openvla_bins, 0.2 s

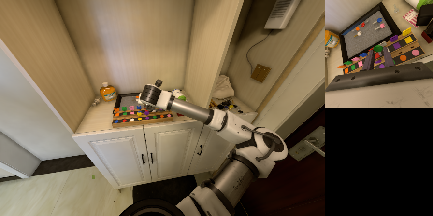R -62 -23 598, -10 8 99, 98 19 9, 25. Base. Head -12 38. Camera 457, 0 -79 -61

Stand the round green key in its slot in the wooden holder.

134 139 128 149 125 106 1 128 128 128 128 128
